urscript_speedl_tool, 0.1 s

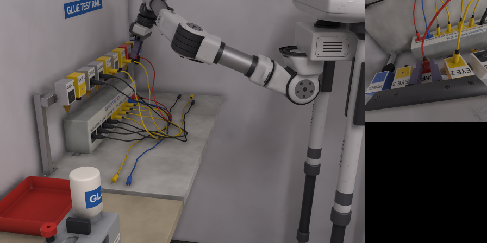R -183 349 1625, -34 94 7, -21 0 -98, 21. Base. Camera 573, 0 36 93, 100 1 0

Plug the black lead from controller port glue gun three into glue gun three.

speedl(in_tool([0.029, -0.018, -0.084, 0.06, 0.00, 0.16]), a=5)
rq_move(207)
set_base([0.000, 0.000, 0.00])
